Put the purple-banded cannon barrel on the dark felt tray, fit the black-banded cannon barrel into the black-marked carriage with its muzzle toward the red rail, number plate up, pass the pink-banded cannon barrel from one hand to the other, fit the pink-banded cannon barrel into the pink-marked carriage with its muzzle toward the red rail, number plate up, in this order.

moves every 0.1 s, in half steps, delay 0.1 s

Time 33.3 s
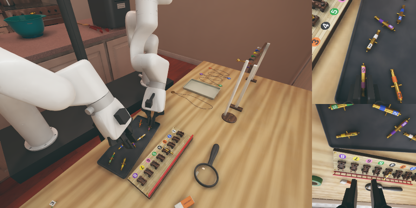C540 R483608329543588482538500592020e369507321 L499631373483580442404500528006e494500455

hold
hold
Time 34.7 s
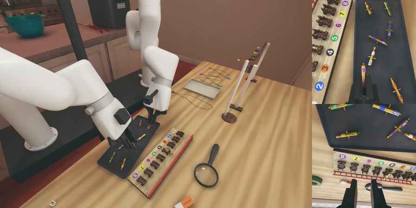C540 R483608329543588482538500592020e369507321 L500620364470580448414500551005e495499461

L512486446500570502500
L514484447500572502500e507524422
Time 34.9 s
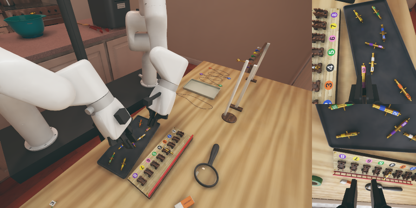C540 R483608329543588482538500592020e369507321 L500618359458580456428500569005e496500456

R504500508 L514484447500572502500
R507498518 L512484448500572500500
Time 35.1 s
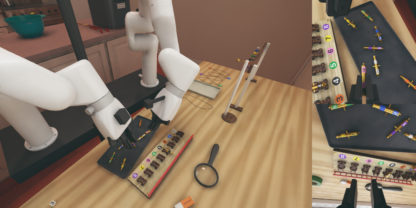C540 R483608329543588482538500592020e369507321 L502617354449580468447500585005e497502449

R513496531 L512486446500572500500
R515494535 L512486446500572502500
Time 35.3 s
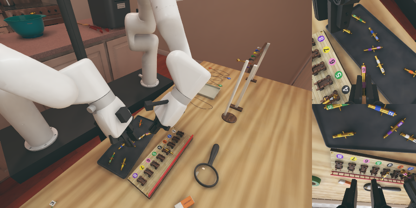C540 R484608332543588482538500592020e370506322 L503615348443580481469500595005e498505441

R521496535 L512486444500572502500
R525498529 L512484446500570502500
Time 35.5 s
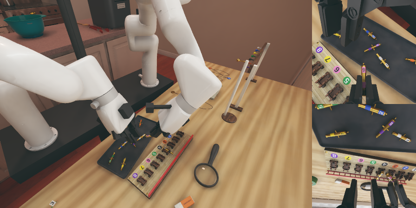C540 R486607335543588482538500592020e372505323 L504614343440580496494500600005e500511431

R527502519 L510486450502562502500
R526506507 L510490458502550502500
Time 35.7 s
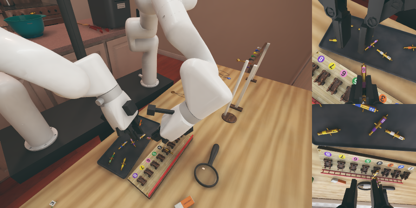C540 R488607338543588482538500592020e376504325 L505612338441580511518500598005e502518423

R520504499 L507494470500534502500
R512502497 L505496482500518502500
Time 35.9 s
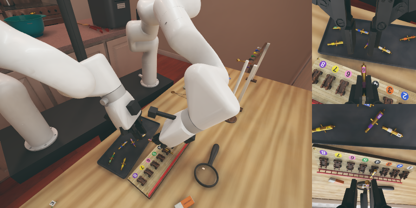C540 R491608339543588481539501592020e379503328 L506611334443579521533499594005e505526416

hold
hold
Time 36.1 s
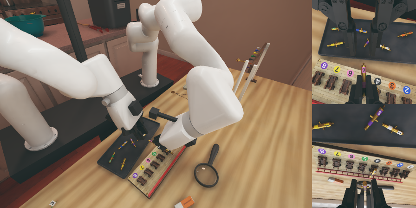C540 R492608338543588482538500592020e381503329 L507611333443579523538500593005e507530413

hold
hold
R502502500
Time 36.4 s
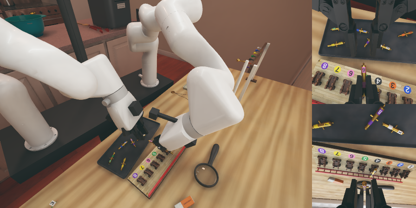C540 R492608338543588482538500592020e381503329 L507611332443579524538500593005e507531413

R506506498498498500500
R510514496e523496515
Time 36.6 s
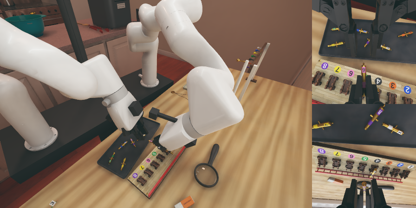C540 R492608338543588482538500592020e381503329 L507611332443579523538500593005e507531413

R514518495496498500500
R516518493
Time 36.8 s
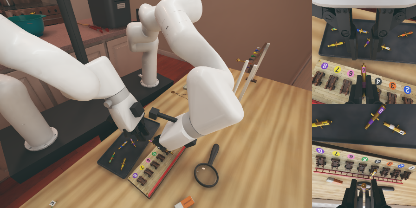C540 R493610338543588481538501593020e383502331 L507611332443579523538500593005e507531413

R516514495498498500500
R512514493
